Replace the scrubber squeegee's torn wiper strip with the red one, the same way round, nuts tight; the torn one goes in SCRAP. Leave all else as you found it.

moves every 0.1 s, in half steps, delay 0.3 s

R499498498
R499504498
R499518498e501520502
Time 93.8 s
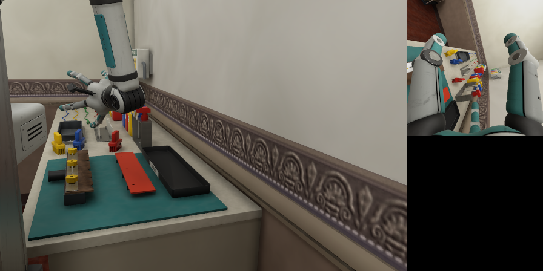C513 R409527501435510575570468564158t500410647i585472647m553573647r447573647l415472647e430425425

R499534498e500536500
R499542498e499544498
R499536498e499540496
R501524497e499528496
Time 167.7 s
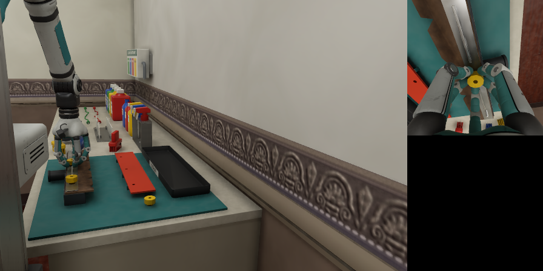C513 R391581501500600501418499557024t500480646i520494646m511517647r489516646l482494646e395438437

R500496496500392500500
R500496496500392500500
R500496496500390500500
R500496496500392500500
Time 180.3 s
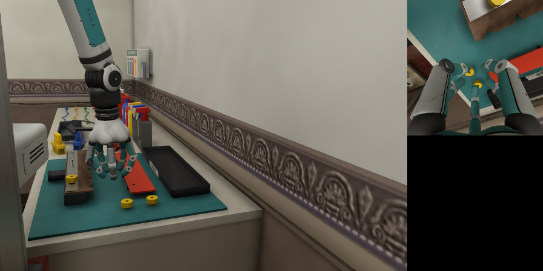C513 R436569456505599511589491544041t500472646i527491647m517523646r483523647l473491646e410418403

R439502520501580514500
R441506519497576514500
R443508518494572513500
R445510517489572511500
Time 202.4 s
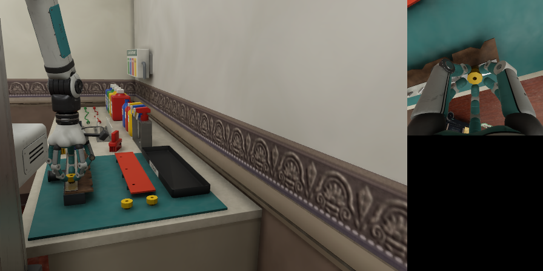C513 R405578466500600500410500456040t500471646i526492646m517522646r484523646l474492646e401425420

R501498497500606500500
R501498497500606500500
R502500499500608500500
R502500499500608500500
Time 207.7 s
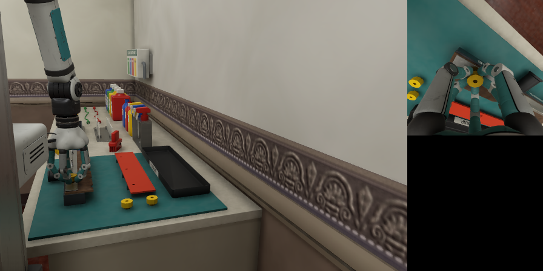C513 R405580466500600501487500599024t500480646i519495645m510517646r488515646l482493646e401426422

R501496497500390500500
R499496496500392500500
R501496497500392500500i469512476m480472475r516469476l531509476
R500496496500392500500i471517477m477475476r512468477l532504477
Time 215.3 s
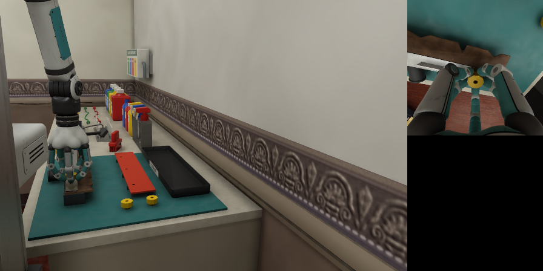C513 R405579466500600500471500404024t500482646i519495646m513516645r489517646l481494645e401425421

R501474497500502500500
R504452494500510500500
R513454489504540499500
R521472483506572500500
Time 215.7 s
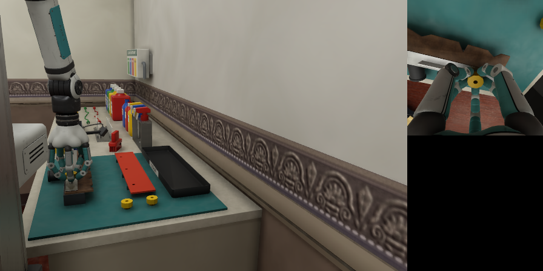C513 R405578466500600500470500404024t500482646i519495646m513516645r489517646l481494645e401424419

R527484481507590502500t501524485m478475477r520472475l529513478
R530488478508596503500
R530490478508598503500
R530492478506598504500
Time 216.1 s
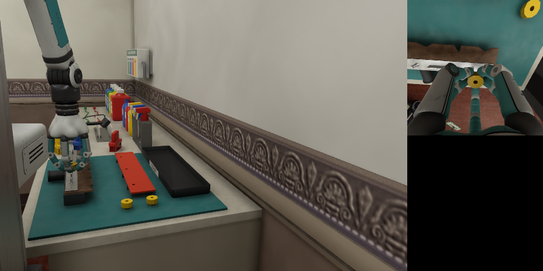C513 R408570464501600503438503421024t500482646i519495646m513517645r489517646l481494645e402420409

R530494478502598506500
R528496478500598506500
R529496480498598507500
R529498480498598507500
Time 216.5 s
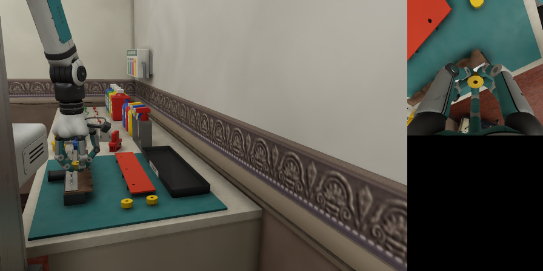C513 R414569459501600508402503482024t500482646i519495646m513517645r488517646l481494645e404418404

R531502479496598506500
R530508478495598504500
R528516478495598504500
R528524478497598503500t501524485i465506474m477475476r521472475
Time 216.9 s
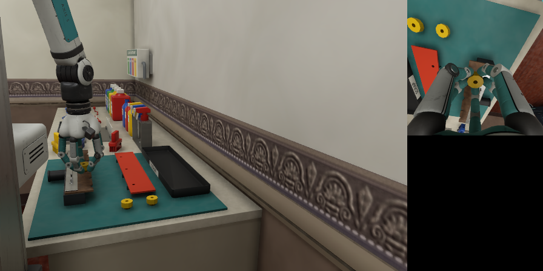C513 R420568455501600506414498551024t500482646i519495646m513517645r488517646l481494645e406418403

R531534479497598503500
R531542479499598503500
R529548480498596501500
R524550480498588501500
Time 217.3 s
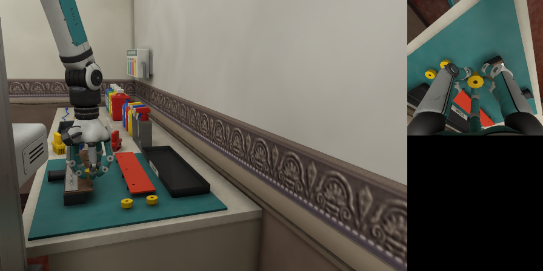C513 R426573451501600502470498595024t500482646i519495646m512517645r488517646l481494645e410420407

R518554486498562501500
R510554492498536501500
R505546496500516500500
R501532497t501518489i472506482m482480483r517478482l523511484
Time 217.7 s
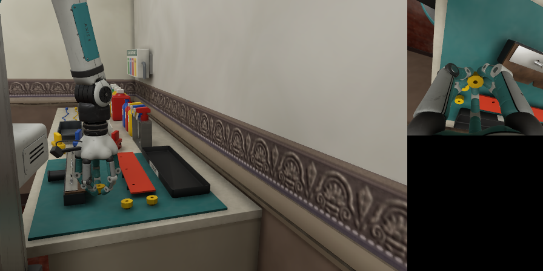C513 R431582447500600501529499596024t500482646i519495646m512517645r488517646l481494645e416424414

R499514498t500506497i490502495m493493496r506492495l508504496
Rt500499500i500499500m500500501r500500501l500500501
R499498498m500501500r500501500l499500500
Ri500500499m500500499
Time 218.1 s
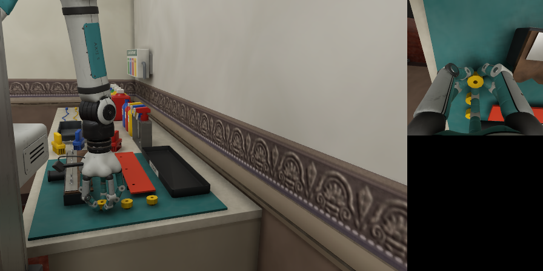C513 R433592446500600500545500589024t500481646i519495646m513517645r488517646l481494645e422431424

Rt500500499i500500499m500500499r500500499l500500499
Rt500497499i502499499m501502499r499502499l498500499
Rt500492500i506497500m503505500r496505500l494498500
Rt500492500i507496500m504506500r495506500l492498500
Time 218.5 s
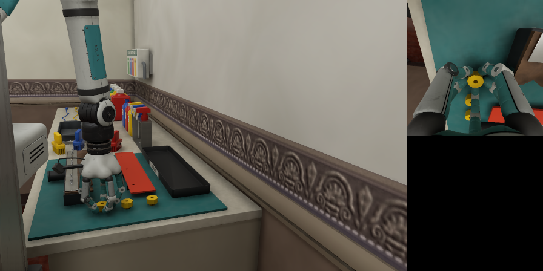C513 R433592446500600500545500589029t500479646i521494647m514519646r487519647l479493646e422431424

Rt500495501i505498501m503504501r497503501l495498501
Rm501501501l498500501
hold
Ri499500500m499499500
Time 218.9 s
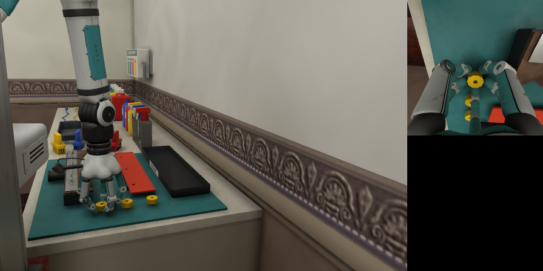C513 R432592446500600500545500589039t500473646i525492646m516522646r484522646l475492646e422431424

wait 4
R500500500
hold
hold
hold
R499464498t500504500i496501500m498497500r503497500l503501500
R500430500t500505500i495502500m497496500r503496500l505501500
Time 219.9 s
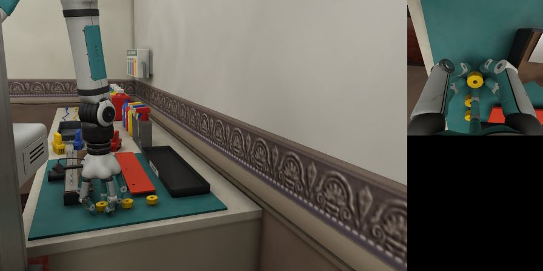C513 R432592446500600500545500589042t500471647i527491647m517523647r483523647l473491647e422431424

R494418507504496499500t500505500m497496500r503496500
R484426519506492498500t500504499i495502498m497496498r503495498l505501498
R465442548516482496500t500510495i486504493m492488493r509488493l514504493
R448456574523472493500t500501500i500499500m500499500r500499500l501500500
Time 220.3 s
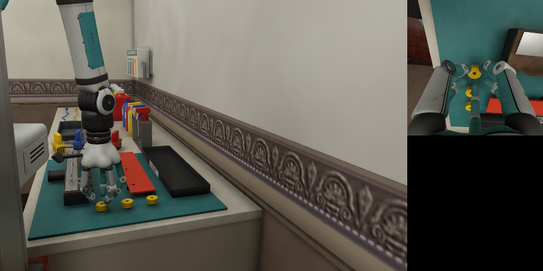C513 R432583447500600501545499590035t500475647i524492647m515521647r485521647l475492647e418426417

R436468588525466492500t500498501i503499502
R433476591522464491500
R434484595519464493500
R434490595513464495500l499500501
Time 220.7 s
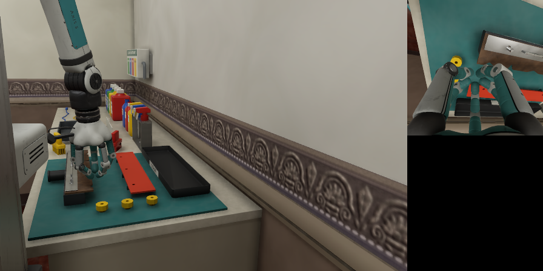C513 R424571459503599513530486594021t500481645i517494644m511515644r489514644l483494644e409419406

R434496595509466496500r500501500
R435502592507466497500
R440504588499468496500
R444506582488470496500
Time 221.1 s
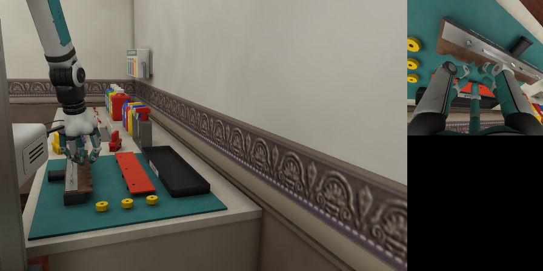C513 R408568482503596526500474597029t500477646i521493647m514518646r486518647l478493647e401421412

R448508576480472497500
R452510570473474498500
R457510564471478498500
R462510558474480499500
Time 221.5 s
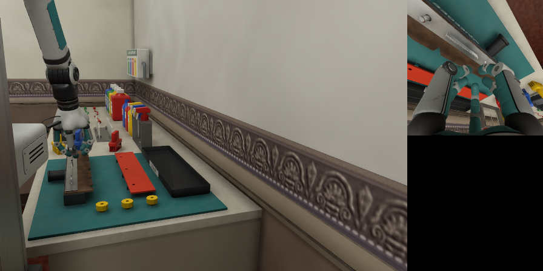C513 R397570497501598521480479596029t500477646i521493647m514518646r487519646l478493647e398426422

R476506537483486500500
R489502517494492500500
hold
R502496499501500502500
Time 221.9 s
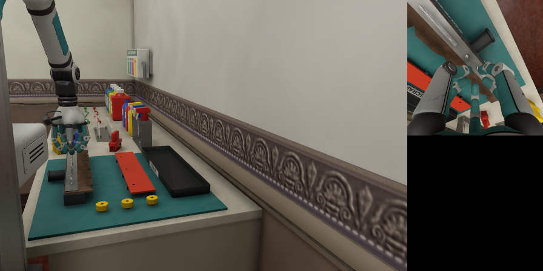C513 R387572511500600501464500593030t500477646i522493647m514518646r487519646l478493647e393438438

R502498499
hold
hold
hold
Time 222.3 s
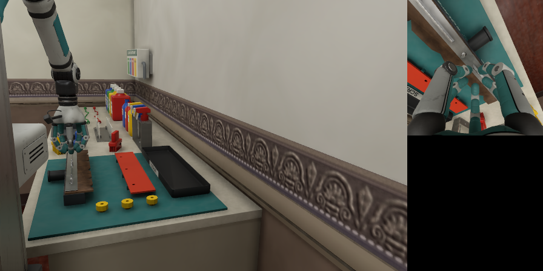C513 R387572512500600500463500593030t500477646i522493647m514518646r487519646l478493647e393439438

hold
R503498497
hold
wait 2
R499518498
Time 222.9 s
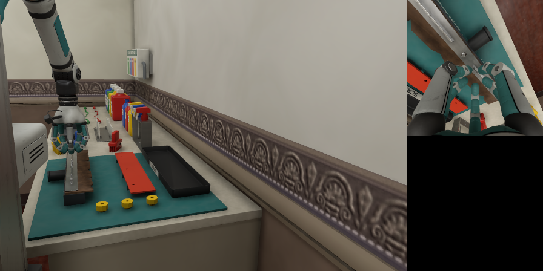C513 R387572511500600500463500593030t500477646i522493647m514518646r487519646l478493647e393439438

R497538499
R497546499
R499538498
R501528497
R503516497
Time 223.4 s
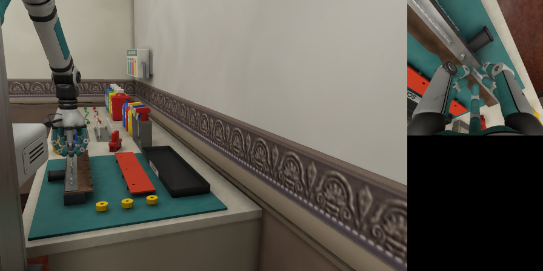C513 R386578512500600500463500593030t500477646i522493647m514518646r487519646l478493647e392442442

R503512497
Rt500499501
Rm500501501
Rr499501501
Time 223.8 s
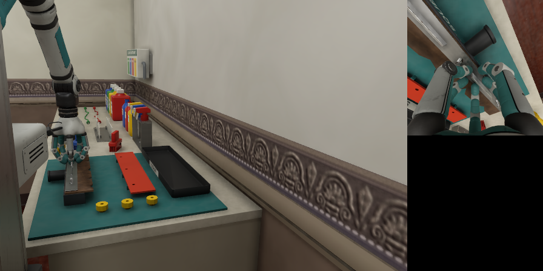C513 R386582512500600500463500593029t500478646i522493647m514518646r487518646l478493647e392444443

R501510497m499501501
R501502497
R503494497t500498502
R503494497m499502501r499501501
Rt500499501m500501501
R501498497t500500499m501500500
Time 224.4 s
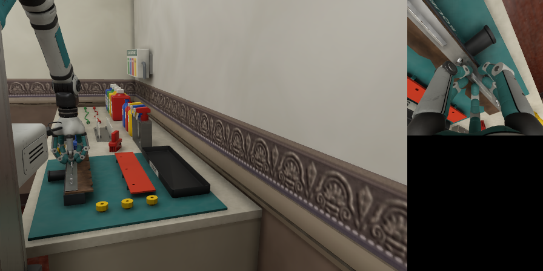C513 R386582512500600500463500593029t500478646i522493647m513518646r487518646l478493647e392444443

Rt500501499r500499500
Rt500506499i496501500m498495499r503496500l504501500
Ri495501500m497495500r504495500l505502500
Rt500505500i495502500l505502500
Rt500505500i495502500m496496500r504495500l506502500
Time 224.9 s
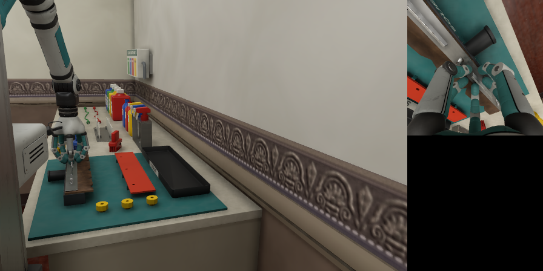C513 R386581511500600500463500593031t500476647i522493647m514519647r486519647l478493647e392443443

Rt500505500i495502500m496495500r504495500l506502500
Rt500505500i494502500r504495500l506502500
Rt500500499i494502499m496495499r501499498l506502499
Ri494502499m499498499r500500498l506502499
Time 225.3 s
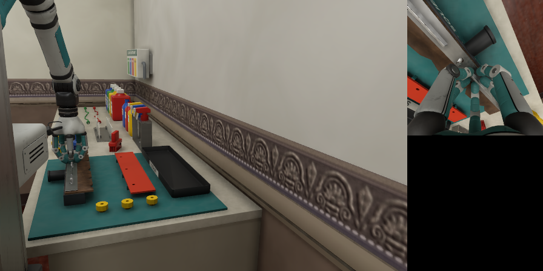C513 R386581511500600500463500593018t500483647i516495647m510514647r490514648l484495647e392443443

Ri494502500m499499499l506502500
Ri494502501l504501501
Ri493502502l500500499
Rt500513493i482506486m488484487r511486489l519506486
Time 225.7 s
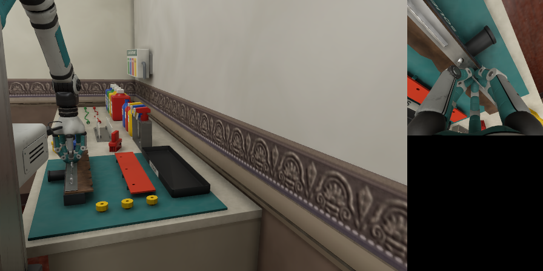C513 R386581511500600500463500593014t500483647i511496647m508511648r490512647l490497647e392443443

Rt500525483i468511467m479471471r521473474l534511468
Rt500532475i460513449m474464457r526466460l543513453
Rt500529477i461513453m475467460r525470464l542513455
Ri461513456r524471466l540513457
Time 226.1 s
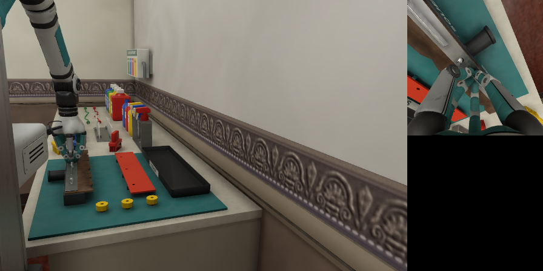C513 R386581511500600500463500593010t500485645i506498648m506509646r491510645l491498647e392443443

Rr524471464
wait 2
R500482500497500497500
R500468500492500497500
R500460500490500497500
